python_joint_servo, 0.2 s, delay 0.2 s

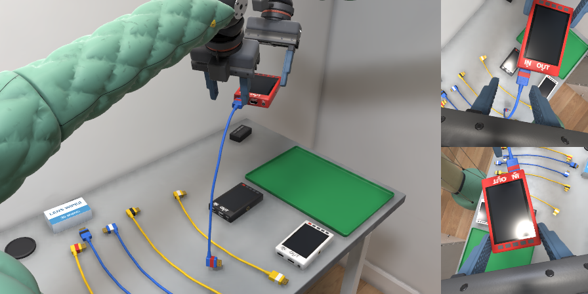R joints -49 129 46 85 145 -85 -97, 803 -395 311, -22 45 -87, 89 45 0, 71. L joints 101 9 -83 88 -87 79 -162, 769 -255 329, 18 -32 -93, -88 -47 -1, 50. Torso joints 582. Camera 226 298 694, 61 -59 -53, -69 -72 1
right.servo_j([-0.862, 2.254, 0.809, 1.478, 2.528, -1.489, -1.699])
right.gripper.move(0.071)
left.servo_j([1.770, 0.164, -1.443, 1.539, -1.515, 1.373, -2.823])
left.gripper.move(0.050)
torso.move(0.582)

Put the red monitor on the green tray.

right.servo_j([-0.793, 2.114, 0.728, 1.529, 2.479, -1.477, -1.669])
right.gripper.move(0.062)
left.servo_j([1.806, 0.233, -1.405, 1.610, -1.470, 1.416, -2.810])
